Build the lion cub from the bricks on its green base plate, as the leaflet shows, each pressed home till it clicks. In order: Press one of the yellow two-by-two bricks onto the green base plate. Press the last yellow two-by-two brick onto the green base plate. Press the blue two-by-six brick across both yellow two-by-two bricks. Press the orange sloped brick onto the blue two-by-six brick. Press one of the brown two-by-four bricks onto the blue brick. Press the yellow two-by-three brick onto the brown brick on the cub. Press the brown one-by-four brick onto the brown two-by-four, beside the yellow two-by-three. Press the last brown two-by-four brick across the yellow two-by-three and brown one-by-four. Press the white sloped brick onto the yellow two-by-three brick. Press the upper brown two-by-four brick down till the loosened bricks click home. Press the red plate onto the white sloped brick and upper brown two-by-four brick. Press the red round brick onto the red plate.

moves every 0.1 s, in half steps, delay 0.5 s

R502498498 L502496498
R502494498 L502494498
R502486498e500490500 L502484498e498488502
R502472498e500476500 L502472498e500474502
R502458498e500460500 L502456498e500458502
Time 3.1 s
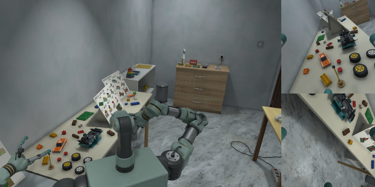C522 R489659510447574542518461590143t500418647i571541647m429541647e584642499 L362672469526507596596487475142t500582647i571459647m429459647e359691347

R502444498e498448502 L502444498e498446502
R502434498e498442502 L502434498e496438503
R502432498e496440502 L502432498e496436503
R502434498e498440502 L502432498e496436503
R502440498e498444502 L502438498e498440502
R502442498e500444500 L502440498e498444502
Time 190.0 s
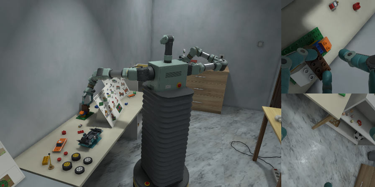C522 R604629754451581533532481593143t500418647i571541647m429541647e687605699 L374694673476574438476433430045t500529646i524481647m474480647e420620657

L502462498i503487499m503497499
L502452498i502496499m504507500
L500458496i495516500m504520500
Li493525499m503522500
Li495524499
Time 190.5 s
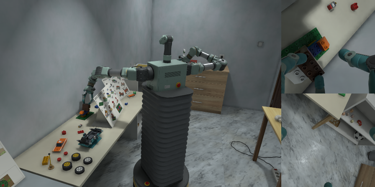C522 R604629755451581533532482593143t500418647i571541647m429541647e687605698 L375690675476575438474433430072t500529646i528456648m472458647e419615656

Li497515499m500511499
Li500509499
hold
Lm500501500
Li500501500
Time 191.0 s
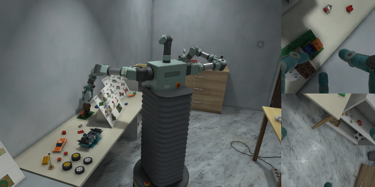C522 R604629755451581533532482593143t500418647i571541647m429541647e687605698 L375684674476574438475433430045t500529646i525479647m476481647e418610654

Lt500508503i506497503m493496503
Lt500525505i521488505m479488505
Lt500542502i536479502m464479502
Lt500541498i538478497m462478497
Lt500527496i527484495m473484495
Lt500516496i514492496m486492496
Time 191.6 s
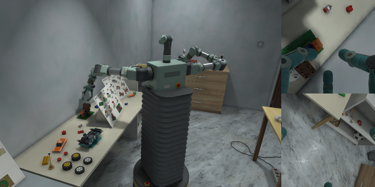C522 R603629755451581533532482593143t500418647i571541647m429541647e687605698 L374684674476574438475433430044t500530647i526485647m474485647e418610654

hold
hold
Lt500500499
L500494498t500493500i497502500m503502500
L500476498t500486500i490506500m510506500
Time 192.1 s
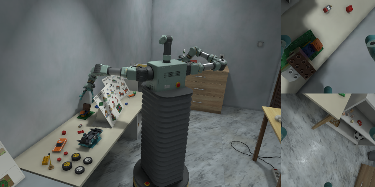C522 R603629755451581533532482593143t500418647i571541647m429541647e687605698 L374684674476574438475433430142t500579648i569460647m431460647e418610654

L500456496500498502500t500487500i490506500m510506500
L501442492t500490500i491505500m509505500
L499444490502498502500t500494500i491505499m509505499
L499460492t500496500i491505500m509506500
Lt500496500i490506500m509506500
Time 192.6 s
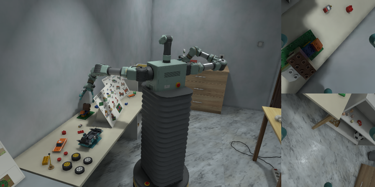C522 R603629755451581533532482593143t500418647i571541647m429541647e687605698 L374682675476574438475433430131t500573647i564463647m436463647e418610654

L500492496t500494500i490506500m510506500
Lt500492500i490506500m510506500
Lt500492500i490506500m510506500
Lt500492500i490506496m510506496
Lt500492500i490506492m510506492
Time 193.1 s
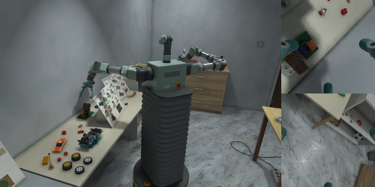C522 R604629755451581533532482593143t500418647i571541647m429541647e687605698 L374674674475575438476433429106t500564647i552470647m448470647e417603651

Lt500492500i489506488m511506488
Lt500490497i496502494m504502494 B496504500
Lt500488492i496502494m504502494 B486513500
Lt500488490i498502496m503501496 B474524499
Lt500489490i499501499m502501499 B464533499
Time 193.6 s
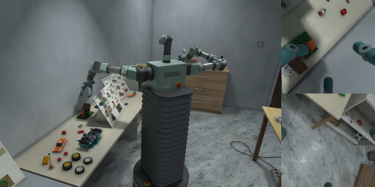C522 R603629755451581533532482593143t500418647i571541647m429541647e687605698 L374674674475574438476433429073t500552647i535480643m464480643e417603651

Lt500488496i491505496m509505496 B459538499
Lt500501501i499500499m500500499 B458539500
Lt500501498 B463534499
B472525499
B485513499
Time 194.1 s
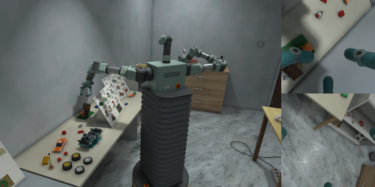C522 R601629745451581532532482593143t500418647i571541647m429541647e684605685 L371674664475574438476433430050t500534637i528484633m472484633e413603638

L508494515498500502500
hold
hold
hold
hold
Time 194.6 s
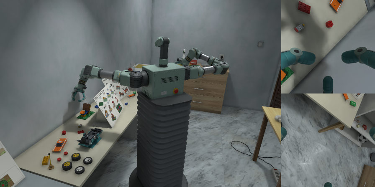C522 R594628720451581533532481593143t500418647i571541647m429541647e677605664 L364674640475575438476434429047t500532633i527484632m473484632e407604619

hold
hold
hold
hold
L504498502
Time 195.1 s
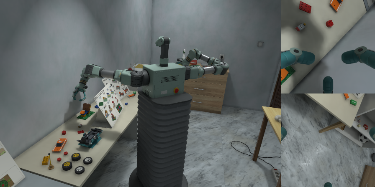C522 R594629722451581533532482593143t500418647i571541647m429541647e678605664 L365674642475574438476433430047t500532633i527484632m472484632e407603619

hold
hold
L499498490502502500500
L488498468508510497500
L479500441517520492500
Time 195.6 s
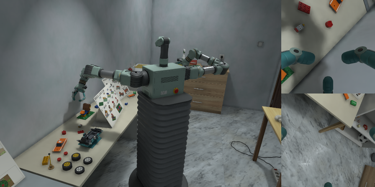C522 R594629722451581533532482593143t500418647i571541647m429541647e677605665 L365674642475574438476433430047t500532633i527484632m472484632e407603619

L476510413524530487500
L482524395528534483500
L493540390530538481500
L501550393530538481500
L510558400528538481500
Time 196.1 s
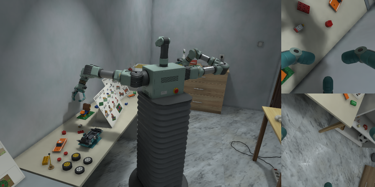C522 R594629722451581533532482593143t500418647i571541647m429541647e677605664 L363674638473577442472436429047t500532633i527484632m472484632e405602612

L517564405527536479500
L527570413525536477500
L534576417523536475500
L543580429521538474500
L550584439521538472500
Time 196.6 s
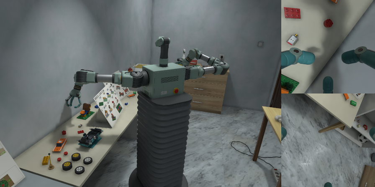C522 R594629721451581533532481593143t500418647i571541647m429541647e677605664 L361684616472591469443458429047t500532633i527484632m472484632e402606576

L560586455519538472500
L564584467517536472500
L563576481515532474500
L556562491513526477500
L537538496508516485500
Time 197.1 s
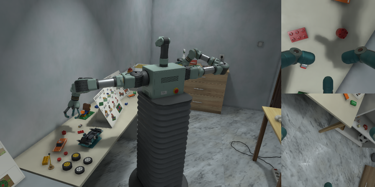C522 R594629722451581533532482593143t500418647i571541647m429541647e677605665 L368699602483598487422479441047t500532633i527484632m472484632e408612553

hold
hold
hold
L502498498
hold
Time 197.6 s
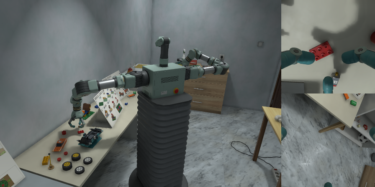C522 R594629722451581533532482593143t500418647i571541647m429541647e677605665 L380715598500600500409500458047t500532633i527484632m472484632e410613551

L502482504500496500500
L503452512500484500500
L503422527498472500500
L505400543498462498500
L507394561498456498500
L507398579498452496500
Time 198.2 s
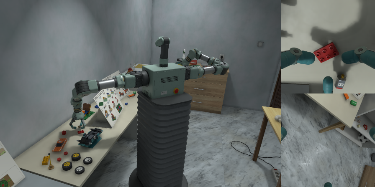C522 R594629722451581533532482593143t500418647i571541647m429541647e677605665 L381714599500600500409500458047t500532633i527484632m472484632e410613551

L509408594498452496500
L507422606497452496500
L508434614498452496500
L510444618498452496500
L510454622498452496500
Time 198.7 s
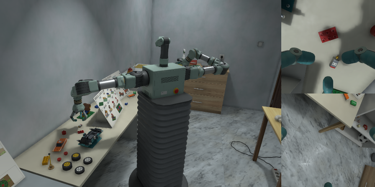C522 R594629722451581533532481593143t500418647i571541647m429541647e677605665 L382697608501600499423501437047t500532633i527484632m472484632e410612550

L511464624498454498500
L511474626498454498500
L511484628500452496500
L511492628500452496500
L509500626500452496500
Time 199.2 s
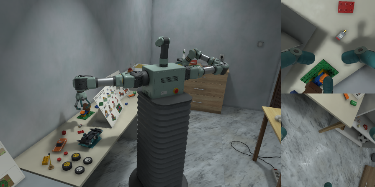C522 R594629722451581533532482593143t500418647i571541647m429541647e677605665 L383683634505600499452501412047t500532633i527484632m472484632e404609567

L508506614500458498500
L509514594502464498500
L506514565502474498500
hold
L503502512502494500500
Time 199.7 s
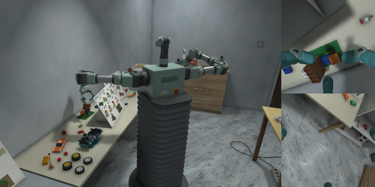C522 R594629722451581533532482593143t500418647i571541647m429541647e677605665 L385681661508600500484501401047t500532633i527484632m472484632e402608592

hold
hold
hold
L493504507496508503500t500496499i497502500m504502500
L486512518491514505500t500489499i490506500m510506500
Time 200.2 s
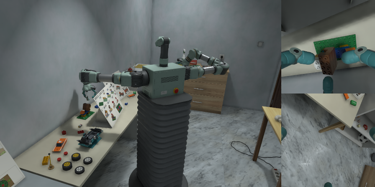C522 R594629722451581533532482593143t500418647i571541647m429541647e677605664 L386683672509600502499502400047t500532633i527484632m472484632e403610605

L483518526487520508500t500489500m510506500
L480522530485522508500t500489500i490506500m510506500
L480522530485524510500t500490500i490506500m510506500
L480520530485524510500t500491500i491505500m509505500
L481520528485524510500t500493500i496503500m505503500
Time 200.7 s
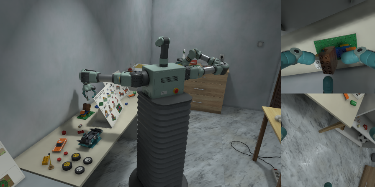C522 R594629722451581533532481593143t500418647i571541647m429541647e677605664 L385684673507600500495500400040t500528632i524486632m476486633e404611608

L481520528485522508500t500498500i497502500m504502500
L481522528485522508500t500500499i497502498m503502498
R500498498 L481522526487520508500t500496497i492505495m508505495
L486522516491516507500t500499499i498501498m502501498
L492524503t500496498i495502497m505503497
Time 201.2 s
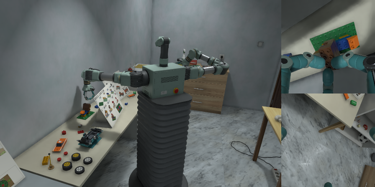C522 R594629722451581533532482593143t500418647i571541647m429541647e677605664 L381689679500599489479489403008t500512633i510494633m489494633e409613623

L497522494t500500502i502498502m498498502
L499520490
L501514490
L501510492
L500504496
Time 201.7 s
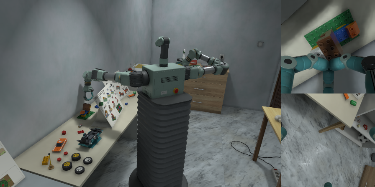C522 R594629722451581533532482593143t500418647i571541647m429541647e677605664 L377695684493598480468479408001t500509631i507497631m493496631e416617637

hold
hold
hold
hold
hold
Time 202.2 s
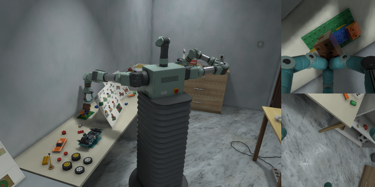C522 R594629722451581533532482593143t500418647i571541647m429541647e677605664 L377698683493598480468479408004t500510633i509495632m491495633e416619636

hold
L501498494
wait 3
L505502495
L507506493
L505508491
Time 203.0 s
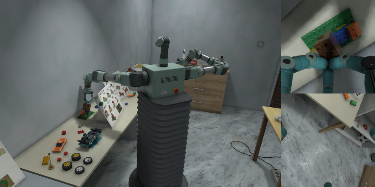C522 R594629722451581533532482593143t500418647i571541647m429541647e677605664 L377698683493598481468479408004t500510633i509495633m491495633e416620636

L503508490
L499506492
L499504492502500498500
L499502492506500499500
L499500488508500497500
L497500488510500497500t500501500
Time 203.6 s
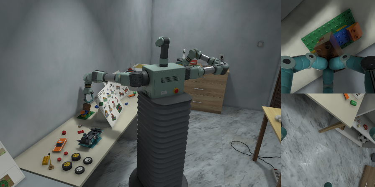C522 R594629722451581533532482593143t500418647i571541647m429541647e677605664 L377699682493598481468479408004t500510633i509495633m491495633e415620635

L496500485511500495500
L496502485513500495500
L496500485513500495500
L497500488513500495500t500501501
L497500488510500497500
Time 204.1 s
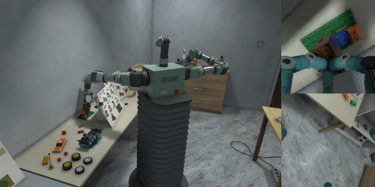C522 R594629722451581533532482593143t500418647i571541647m429541647e677605664 L377700681494599484467483407004t500509632i509495633m491495633e413620631

hold
L499502494504500498500
hold
Li500499500
Lt500502502
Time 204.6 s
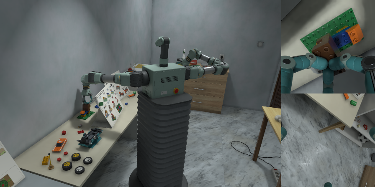C522 R594629722451581533532482593143t500418647i571541647m429541647e677605664 L376700679497600492467492406004t500510632i509495633m491495632e410620624

hold
Lm499500501
L499506494502502498500
L497510492504502497500
L497514490506500497500
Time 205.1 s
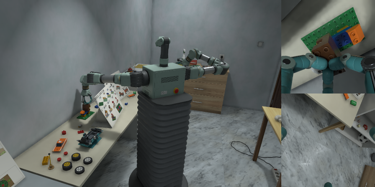C522 R594629722451581533532482593143t500418647i571541647m429541647e677605664 L376700679498600494467494406004t500510632i509494632m491495632e409620623

L497516490506500497500i500501500
L499518490
L499520490504500497500t500502503
L499520492i500500501
L499522492502500498500m499500502
Li501500502
Lt500503504
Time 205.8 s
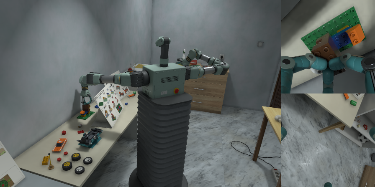C522 R595629722451581533532482593143t500418647i571541647m429541647e677605665 L375701678499600498467498406004t500510632i509495632m491495632e408620620

hold
Li502500502
Lm498500503
Lt500503505i502500503
hold
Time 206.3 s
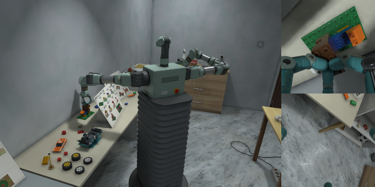C522 R595629722451581533532482593143t500418647i571541647m429541647e677605665 L375701678500600501467500406003t500510632i508495632m492495632e408621619

L500520496i502499503
L501510494
L501500494i503499503m497499503
L501494494
L501488494i503499502
L501466490500502500500t500504503
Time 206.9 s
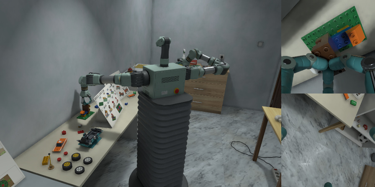C522 R595629722451581533532482593143t500418647i571541647m429541647e677605665 L375701678500600501467500406003t500510632i508496632m492495632e408621619

L503446478500506500500t500506502i502498500m498498500
L505444444500516500500t500511498i508495498m492495498e480456435
L509462404500526500500t500516497i515491498m485491498
L511486376500534498500t500516498i515491498m485491498
L510502364500536498500i511494500
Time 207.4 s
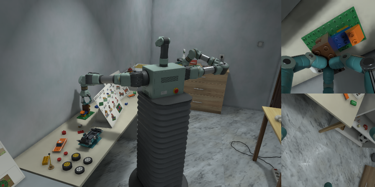C522 R594629722451581533532482593143t500418647i571541647m429541647e677605665 L375699677500600500466500406008t500512636i511495635m489494635e407619617

L510514364500536498500t500504500i505497500m495497500
L510518366500536500500t500501499
L512524366500536500500
L512526368498538500500
L512532368498538498500
